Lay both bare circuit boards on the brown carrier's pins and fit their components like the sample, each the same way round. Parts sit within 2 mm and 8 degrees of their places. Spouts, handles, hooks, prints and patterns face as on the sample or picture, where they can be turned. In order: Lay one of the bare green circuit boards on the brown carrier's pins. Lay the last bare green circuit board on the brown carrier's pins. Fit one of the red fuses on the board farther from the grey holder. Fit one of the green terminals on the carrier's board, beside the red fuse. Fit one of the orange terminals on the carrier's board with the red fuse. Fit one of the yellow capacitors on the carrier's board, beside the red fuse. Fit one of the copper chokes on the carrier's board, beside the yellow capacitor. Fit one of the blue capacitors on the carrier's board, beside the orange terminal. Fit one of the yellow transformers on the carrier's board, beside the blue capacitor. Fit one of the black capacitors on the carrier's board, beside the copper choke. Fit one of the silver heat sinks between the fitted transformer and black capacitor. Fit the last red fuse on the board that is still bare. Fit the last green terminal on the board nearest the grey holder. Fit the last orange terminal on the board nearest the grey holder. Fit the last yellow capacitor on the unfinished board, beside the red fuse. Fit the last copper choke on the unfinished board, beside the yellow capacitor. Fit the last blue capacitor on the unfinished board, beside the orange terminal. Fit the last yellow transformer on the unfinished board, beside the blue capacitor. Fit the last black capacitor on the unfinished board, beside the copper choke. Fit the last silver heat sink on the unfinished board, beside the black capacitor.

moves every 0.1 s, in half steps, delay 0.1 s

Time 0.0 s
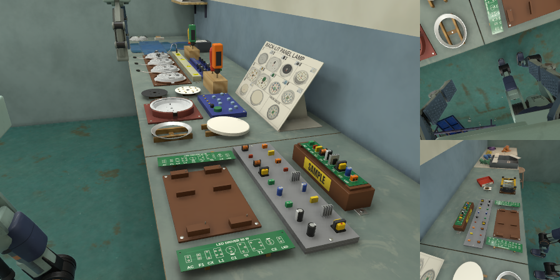C526 R446540450500600500520500402138e383435398

hold
B505499500
B517495500
B531490500
B544487501
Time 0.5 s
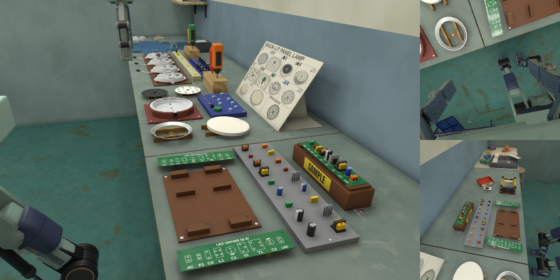C526 R450540450500600500520500402138e386435398

B551485501
B551485501
B542487500
B530491500
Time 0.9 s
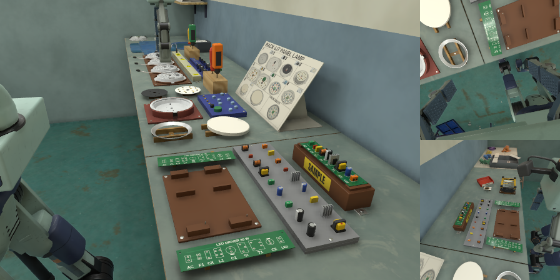C526 R473540448500600500521500402138e408435396

B515495500
hold
hold
hold
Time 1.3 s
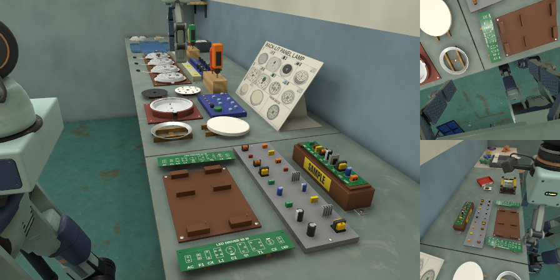C526 R479540447500600500521500402138e417435395

hold
hold
hold
R513504499500500500460
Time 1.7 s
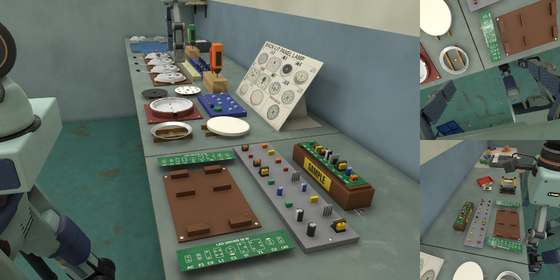C526 R478540447500600500521500402138e416435395

R528512497500500500460
R537540494500502500460
R537570494
R532600496
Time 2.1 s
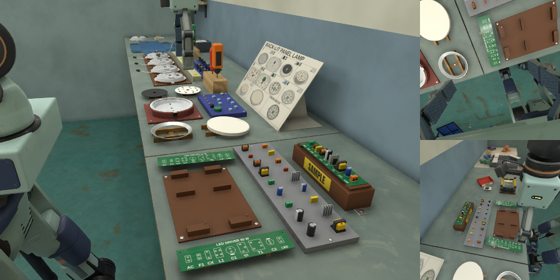C526 R484546446500600500520500402138e420436399

R525618498
R518628499502500496460
R511628500503500497460
R507622499503500499462
